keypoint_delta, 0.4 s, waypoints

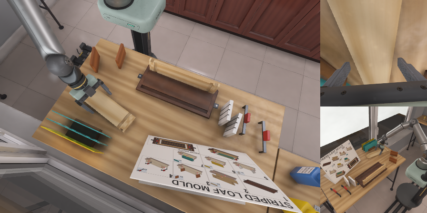R -264 674 260, 34 91 -25, 60 0 80, 104. Base. Camera 701, 1 94 33, 100 -1 0

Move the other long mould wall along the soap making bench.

R505511497500500500500500500 B500500500
